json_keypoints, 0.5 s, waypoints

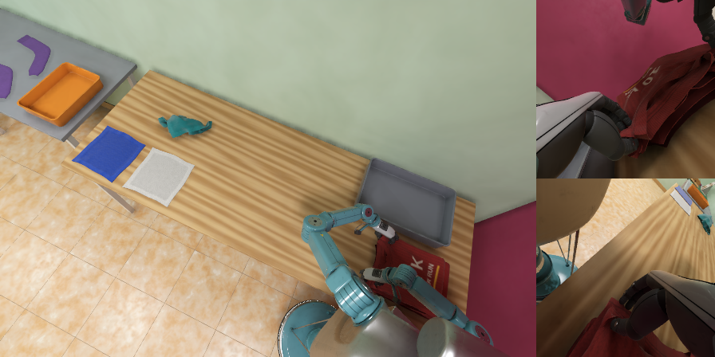R 280 147 58, 12 -33 -94, -32 88 -35, 30, tips 16 24 124, 21 68 125, 4 69 125. L 482 220 59, 15 -38 -91, -34 85 -41, 24, tips 15 -29 123, 21 -68 125, 4 -69 125. Base. Camera -213 437 1296, 35 28 -90, 74 -66 8
{"right": {"points": [265.5, 185.9, 170.2, 288.0, 124.7, 66.5, 272.3, 168.5, 49.1], "thumb": [15.6, 24.2, 124.1], "index": [21.0, 68.3, 125.1], "middle": [4.1, 69.4, 125.2]}, "left": {"points": [463.7, 265.7, 168.1, 474.2, 238.8, 49.6, 489.2, 201.5, 67.6], "thumb": [14.8, -29.4, 123.2], "index": [21.4, -68.2, 124.6], "middle": [3.9, -68.7, 124.9]}, "base": [0.0, 0.0, 0.000]}

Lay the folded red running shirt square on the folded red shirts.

{"right": {"points": [264.0, 190.9, 171.5, 279.5, 146.1, 60.5, 271.5, 168.8, 53.1], "thumb": [16.5, 44.8, 119.1], "index": [21.1, 57.7, 122.2], "middle": [4.1, 64.3, 123.1]}, "left": {"points": [459.6, 272.0, 168.6, 470.3, 245.8, 50.9, 481.1, 219.1, 61.9], "thumb": [16.7, -41.6, 120.4], "index": [20.4, -62.5, 123.6], "middle": [3.8, -64.3, 124.3]}, "base": [0.0, -0.1, 0.000]}
